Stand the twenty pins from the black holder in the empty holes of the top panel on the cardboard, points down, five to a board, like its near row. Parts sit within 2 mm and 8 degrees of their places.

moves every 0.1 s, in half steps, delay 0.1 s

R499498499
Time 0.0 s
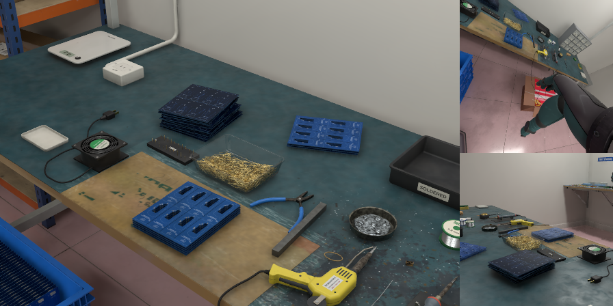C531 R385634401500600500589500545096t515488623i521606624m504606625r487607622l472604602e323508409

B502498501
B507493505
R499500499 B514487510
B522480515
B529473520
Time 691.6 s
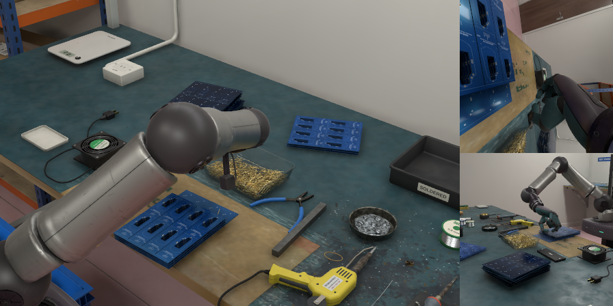C531 R471688545489584552401486502004t518533606i518561608m506543574r490541566l478539560e477609446

R536498454461504494500
R538502453462504495500
R540504453462504495500
R539508457462504495500
R538514460462504495500
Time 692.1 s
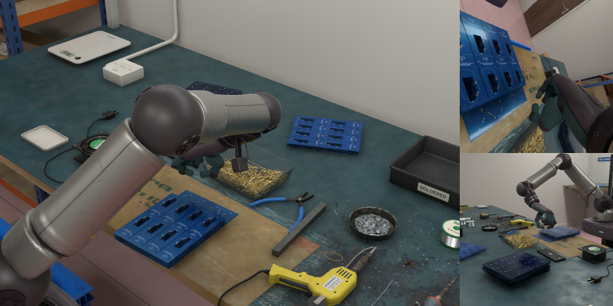C531 R480689534493596526401491508004t518533606i518561608m506543574r490541566l478539560e474607450

R537518462463506497500
R534522466461506498500
R530524471461506498500
R524526478461506498500
R518530485464506497500
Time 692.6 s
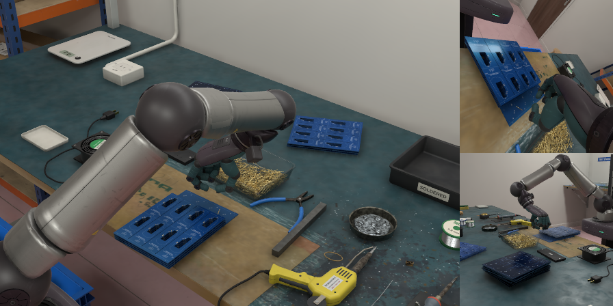C531 R487694526495600501401495514004t518533606i518561608m506543574r490541566l478539560e475611458

R511530489475504497500
R504530494
R501524497
R499518498
R499510498500500500500
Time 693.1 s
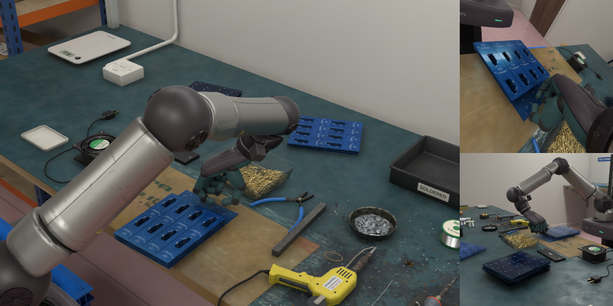C531 R489700524496599487401498517004t518533606i518561608m506543574r490541566l478539560e477614462

hold
hold
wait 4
R500502500t500502499i500498499
R500506500t500507497i501494497m500500498r500500498l501500498
Rt500503499i500498499m499500500r500499500l501500500
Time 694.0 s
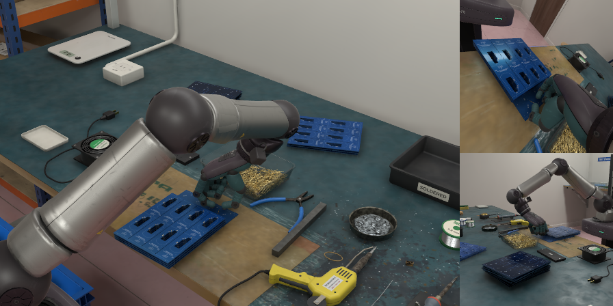C531 R489701524496599486401498517003t518534606i518560607m506543574r490541566l478539560e477615463

R499504498t501506498i501495498m500500498r500500498l500500498
Rt500498502i500501502m500500501r500500501l500500501
Rt500501500i500498500m501500500r500501500l500501500
Rt499497502i499502502m500500502r500500502l500500501
hold
hold
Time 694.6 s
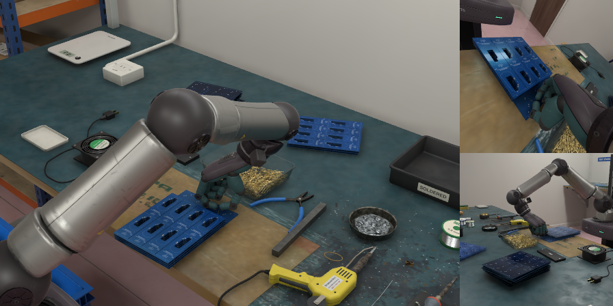C531 R489702524496599486401498517000t517536606i518558608m506543574r490540566l478539559e477615463

R499502498
R499504498
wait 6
R498502501
hold
hold
hold
R499500498i500501500
hold
Rt500499501
hold
hold
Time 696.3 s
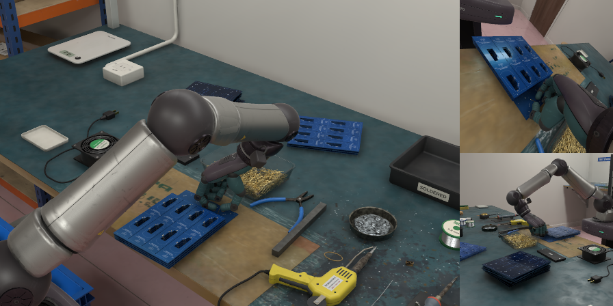C531 R489703524496599487401498517000t518536606i518558608m506543575r490540566l478539559e477615463

hold
R499502498
hold
Rt500498501
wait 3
Rt500503501i500495501
Ri500495500
Rt500504500i501495500
Rt500503500i501496500
Rt500503500
Rt500503500i500498500
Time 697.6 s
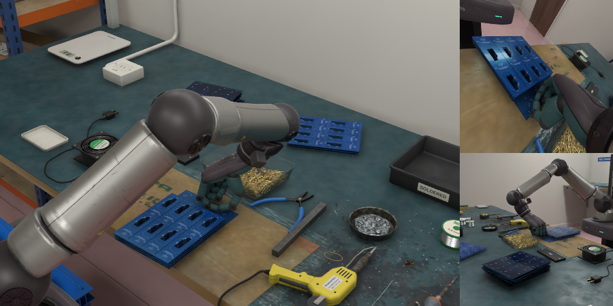C531 R489703524496599487401498517000t518540606i520552608m506543575r490540566l478539559e477615463

Rt500499500
Rt501505497i501494496m500500498r500500498l501500499
Rt501511493i502488492m500500497r500500497l501500497
Rt502515491i503486490m500500497
Rt502512493i502489493m500500497r500500497l501500497
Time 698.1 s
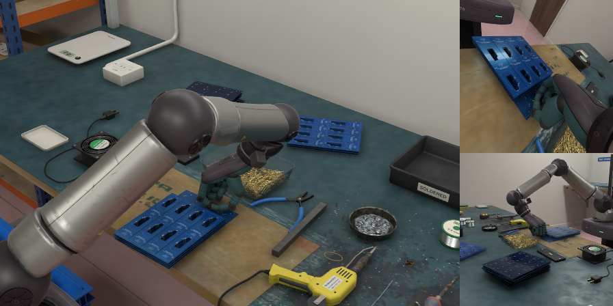C531 R489703524496599487401498517000t518541606i520551607m506543572r490540564l479539557e477615463

Rt501509495i501492495m500500497r500500497
Rt501506497i501494497m500500497r500500497l500500498
Rt500503499i500497499m500500497r500501498l500501499
Rm500500499
Rm500500501r500501501l500501501
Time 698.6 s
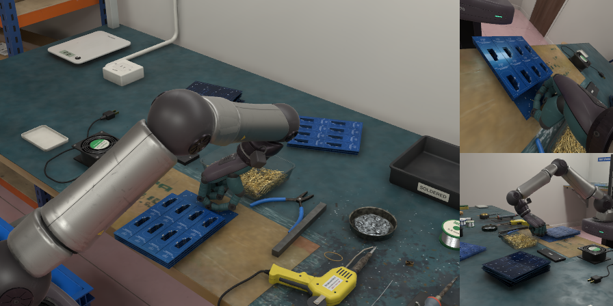C531 R489703524496599487401498517000t517541606i519550607m506543568r490541560l479540555e477615463

Rl500500501
Rl500500501
Rm500500501
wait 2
R499498498
R499492498
R499486498l500500501
R497480499t501503498
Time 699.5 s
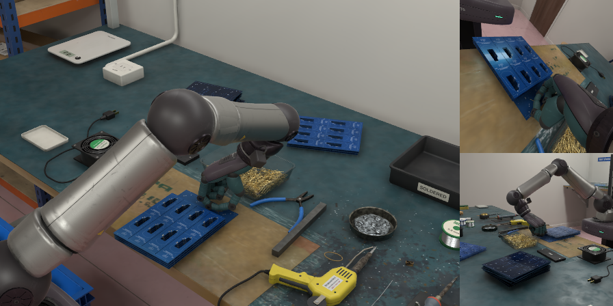C531 R489702524496599486401498517000t517541606i519551608m507543569r490541562l479540556e477615463

Rl501500500
R500490500m500501499r499500499
Rl500500499
Rl500500499
Rr500500499
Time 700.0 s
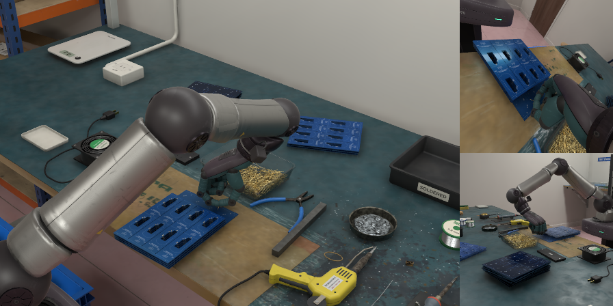C531 R489700524496599486401498517000t517540606i519550607m507544568r490541560l479540555e477614462

hold
Rm500500499
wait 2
R500488500
R500476504502502499500
R498464511508512499500
R492460518514524497500
R480460527518532495500
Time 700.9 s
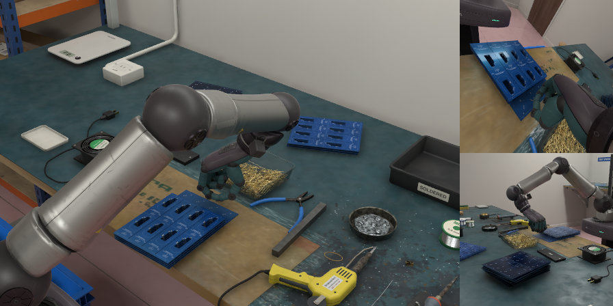C531 R489696526496599490403498522000t517540606i519550607m507544567r490541560l479540555e475611460

R468462538519534495500
R455466550521534492500
R451472557521534492500
R447476563520534490500
R448480565520534490500m500500501
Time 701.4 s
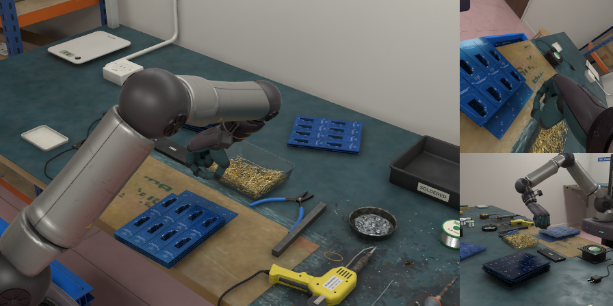C531 R480689538501600505411499546000t517540606i519550607m507544567r490541560l479540555e467602455

R447484570519534488500r500500501
R450488571518534486500
R456492570518534486500m500500501l500500501
R462494568518534485500r500500501
R469498565516534485500m500500501
